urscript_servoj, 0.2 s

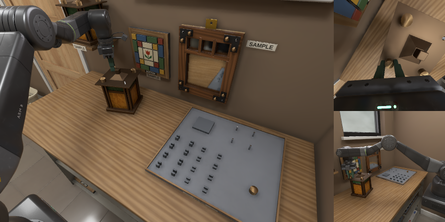R joints -30 69 22 0 88 77, 738 320 192, 0 0 -100, -73 -68 0, 24. Torso joints 521. Base. Camera 187 -341 596, 64 40 -66, 51 -86 -3
servoj([-0.5263, 1.2117, 0.3913, 0.0037, 1.5346, 1.3506])
rq_move(199)
set_torso([0.521])
set_base([0.000, 0.000, 0.0000])

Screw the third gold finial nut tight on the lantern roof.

servoj([-0.5262, 1.2103, 0.3947, 0.0029, 1.5332, 1.5949])
rq_move(164)
set_base([0.000, 0.000, -0.0001])
